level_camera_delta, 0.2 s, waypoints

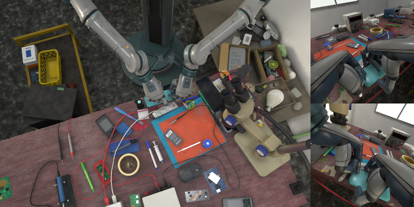R 23 994 342, 35 93 9, 30 -3 -95, 30, tips 16 14 108, 16 81 108, 6 36 87, -9 32 78, -18 33 70. L 46 987 341, -47 88 0, -9 -5 99, 0, tips 22 -45 80, 18 -50 119, 6 -37 87, -9 -32 78, -20 -32 71. Camera 1011, -2 96 29, 100 2 0

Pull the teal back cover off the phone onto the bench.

R500499500501500500499t500500500i500500500m500500500r500499499l500500501 L500503500t500500500i500500500m500500500r500500500l500500500
